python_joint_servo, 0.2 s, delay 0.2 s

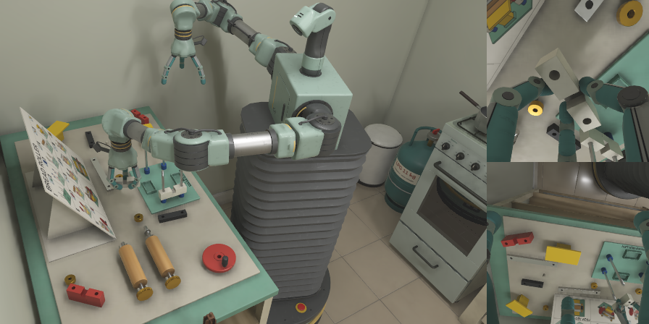R joints 107 60 -83 118 -120 132 103, 399 -299 1099, 0 0 -100, 0 100 0, 142, tips 0 -82 147, 71 41 147, -71 41 147. L joints 91 13 -101 65 -114 96 -67, 604 74 910, 0 0 -100, 2 -100 0, 25, tips 0 22 148, 17 -11 147, -16 -11 147. Torso joints 368. Base. Camera 480 1108 1847, -19 -75 -63, -98 17 9
right.servo_j([1.873, 1.042, -1.454, 2.058, -2.100, 2.307, 1.791])
right.gripper.move(0.142)
right.move_thumb(0.000, -0.082, 0.147)
right.move_index(0.071, 0.041, 0.147)
right.move_middle(-0.071, 0.041, 0.147)
left.servo_j([1.586, 0.230, -1.765, 1.132, -1.987, 1.673, -1.163])
left.gripper.move(0.025)
left.move_thumb(0.000, 0.022, 0.148)
left.move_index(0.017, -0.011, 0.147)
left.move_middle(-0.016, -0.011, 0.147)
torso.move(0.368)
base.move(0.000, 0.000, 0.000)

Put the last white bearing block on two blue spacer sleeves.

right.servo_j([1.874, 1.042, -1.454, 2.057, -2.100, 2.308, 1.790])
left.servo_j([1.746, 0.188, -1.723, 1.247, -1.952, 1.824, -0.927])
left.gripper.move(0.010)
left.move_thumb(0.000, 0.005, 0.141)
left.move_index(0.010, 0.001, 0.142)
left.move_middle(-0.010, 0.001, 0.142)
